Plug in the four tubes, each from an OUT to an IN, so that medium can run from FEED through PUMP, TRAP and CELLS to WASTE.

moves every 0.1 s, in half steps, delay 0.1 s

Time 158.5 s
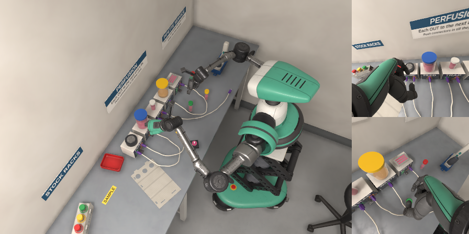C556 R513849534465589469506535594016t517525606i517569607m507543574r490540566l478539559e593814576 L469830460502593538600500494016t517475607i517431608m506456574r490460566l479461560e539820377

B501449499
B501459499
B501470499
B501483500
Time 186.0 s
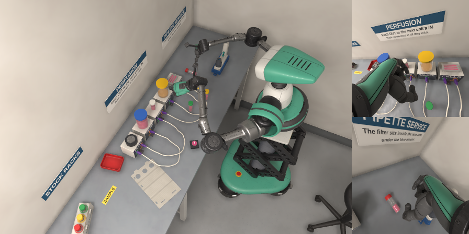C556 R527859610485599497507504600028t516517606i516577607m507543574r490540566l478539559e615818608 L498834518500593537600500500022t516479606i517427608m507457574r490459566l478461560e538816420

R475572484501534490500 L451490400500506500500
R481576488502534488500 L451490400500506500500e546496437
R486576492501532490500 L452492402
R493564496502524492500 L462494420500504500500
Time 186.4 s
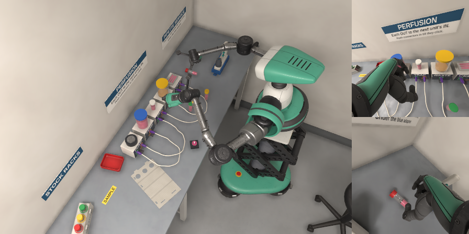C556 R522874607493600500531502595028t516517606i516577607m507543574r490540566l478539559e601824595 L488832497501593537600500496022t516479606i517427608m507457574r490459566l478461560e547817405

R498550499501514496500 L471496443
R499526502 L484496470
R499510502500502500500
hold
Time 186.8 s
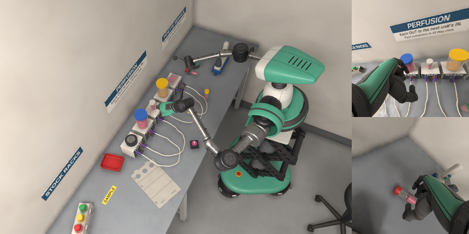C556 R521885606497600501542500591028t516517606i516577607m507543574r490540566l478539559e596829588 L482831484502593538600500494022t516479606i517427608m507457574r490459566l478461560e552816399

hold
hold
hold
hold
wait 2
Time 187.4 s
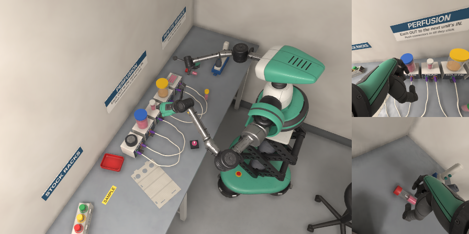C556 R521885606497600502542500591028t516517606i516577607m507543574r490540566l478539559e596829587 L482831484502593537600500494022t516479606i517427608m507457574r490459566l478461560e552816399

hold
L502498501
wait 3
R506504502 L500500500
R509512505500502500500
R510522507500506500500
R508528507499506502500
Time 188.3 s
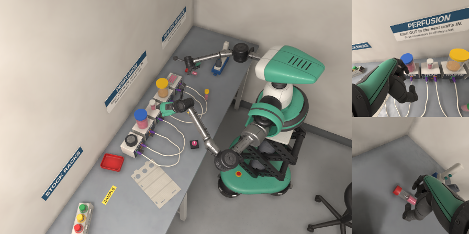C556 R521886607497600502543500590028t516517606i516577607m507543574r490540566l478539559e597830588 L482831484502593537600500494022t516479606i517427608m507457574r490459566l478461560e552816399

R507534504500504500500
R505532504t500503500i500497500
R502526501500502500500t501508500i501492500
R500520500t501512500i501488500
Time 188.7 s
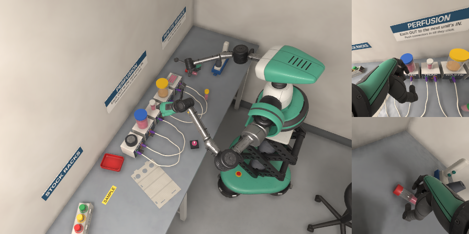C556 R523893608497600502546500589027t516518606i516577607m507543574r490540566l478539559e597833587 L482831484502593537600500494022t516479606i517427608m507457574r490459566l478461560e552816399

R500510500i501490500
Rt501506500i501495500
Rt500499500i500500499
Rt499494499i500497498m500500501r500501499l501500499 L499500502
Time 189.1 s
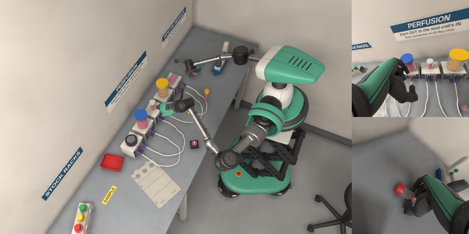C556 R523895608497600502546500589011t517529607i517566608m507543572r490540566l478539559e597834587 L482830484502593537600500494022t516479606i517427608m507457574r490459566l478461560e552816399

Rt500497499i501494498m500501498r500500497l501500497
Rt500500498i501493497m500500497
Ri501495498m500500497r500500497
Rt501507499i501493499m500500497r500500497l500500498
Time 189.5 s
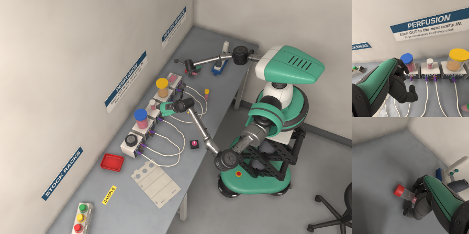C556 R523895608497600502546500589013t517525606i518562606m507544570r490540564l479539557e597834587 L482831484502593537600500494022t516479606i517427608m507457574r490459566l478461560e552816399

Rm500500497r500500497l500500498
Rm500500497r500500497l500501498
Rt500505498i501492497m500500497r500500497l501501498
R501496502m500500497l500501498
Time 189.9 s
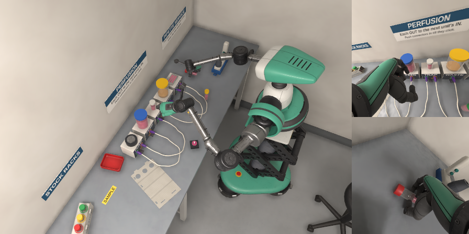C556 R523895608497600502546500589010t517528607i518562608m507543566r490540560l479540555e597834587 L482830484502593537600500494022t516479606i517427608m507457574r490459566l478461560e552816399

R502490501500498500500t500503498i502493497m500501498r500501498l500501498e502488509
R502484499500488500500t499501498i501494497l500500498
R503482497500476500500t499500499i501495498m500501499l500501498
R504488495500468500500t499499499m500501500r499502499l500501500
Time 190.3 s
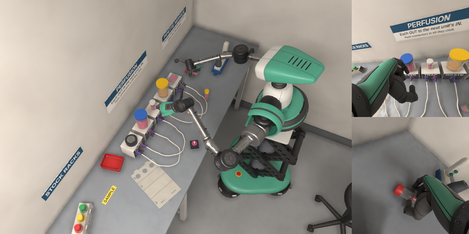C556 R523894608497600502543500590011t518528607i518563608m507544564r491541558l479541552e598832589 L482831484502593537600500494022t516479606i517427608m507457574r490459566l478461560e552817399

R504494495500466500500t500501499m500500501r499502500l500500501
R506498495500464500500t500503498i501493497r499502500
R506498495500462500500t500505497i501492496r500501499l500500499
R506500495498462499500m500500499
